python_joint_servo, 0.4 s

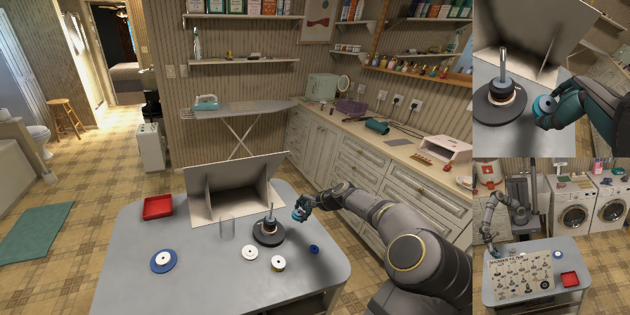R joints 73 39 47 92 11 35 -33, 521 -207 964, 4 34 -94, 99 -12 0, 28, tips 13 10 104, 12 65 105, 5 37 56. Torso joints 542. Base. Camera 27 138 1538, 84 -19 -51, -22 -98 0
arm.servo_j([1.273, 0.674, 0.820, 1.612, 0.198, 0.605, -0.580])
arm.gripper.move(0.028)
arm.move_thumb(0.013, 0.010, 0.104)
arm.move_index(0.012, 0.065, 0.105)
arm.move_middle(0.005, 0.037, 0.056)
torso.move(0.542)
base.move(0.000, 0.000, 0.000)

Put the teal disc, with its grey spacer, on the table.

arm.servo_j([1.263, 0.824, 0.766, 1.635, 0.173, 0.453, -0.652])
arm.gripper.move(0.013)
arm.move_thumb(0.014, 0.016, 0.104)
arm.move_index(0.013, 0.060, 0.104)
